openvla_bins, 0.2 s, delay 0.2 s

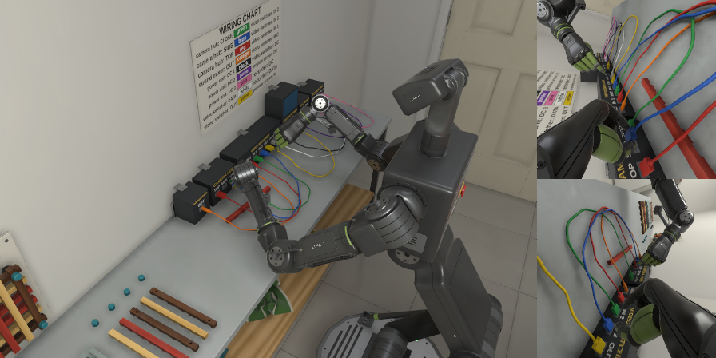R 42 -130 1715, -55 39 74, -49 57 -66, 15, tips 15 26 124, 16 68 125, 6 43 74, -10 40 66, -21 39 60. L -110 18 1580, -54 40 74, -52 54 -66, 6, tips 15 -32 124, 17 -61 126, 7 -45 62, -10 -43 56, -22 -42 51. Base. Camera 1911, -1 -78 -62

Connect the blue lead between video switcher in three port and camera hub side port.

128 128 128 128 128 128 39 128 128 128 128 128 128 128 128 128 128 128 128 128 128 128 127 129 130 128 128 128 0 128 135 132 126 121 132 128 128 128 128 128 128 128 128 128 128 128 128
